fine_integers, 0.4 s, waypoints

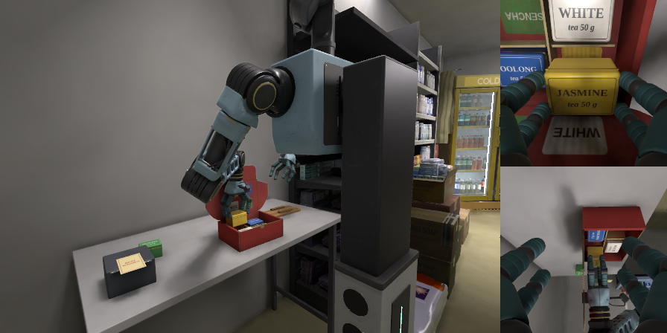R 452 -223 218, 1 58 -82, -100 2 0, 73, tips 19 -44 131, 19 45 131, -19 44 131, -19 -44 131. L 418 63 110, 3 0 -100, 1 100 0, 66, tips 19 40 131, 19 -43 131, -19 -42 131, -19 40 131. Base. Camera -344 564 398, 79 -60 -11, -61 -79 -3
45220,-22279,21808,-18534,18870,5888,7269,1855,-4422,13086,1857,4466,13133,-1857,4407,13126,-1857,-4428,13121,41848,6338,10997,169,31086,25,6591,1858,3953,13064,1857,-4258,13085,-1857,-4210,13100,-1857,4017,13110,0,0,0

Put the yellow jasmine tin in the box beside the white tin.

45222,-22269,21815,-18535,18881,5827,7245,1855,-4447,13132,1857,4431,13132,-1857,4449,13124,-1857,-4324,13120,41727,6182,9206,335,31033,906,5133,1856,2180,12799,1857,-1491,12685,-1857,-1470,12706,-1857,1455,12712,-61,-39,0
